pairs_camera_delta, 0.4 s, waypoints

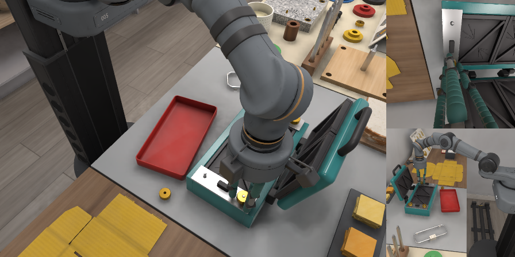R 106 140 616, 0 64 77, -15 -76 63, 32. Base. Camera 647, 1 -64 -77

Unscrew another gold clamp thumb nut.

position x=-1 y=+0 z=+0 rotation rx=-0.1 ry=+3.6 rz=+4.4 grip=-13 | base forward=+0 left=+0 turn_left=+0.0
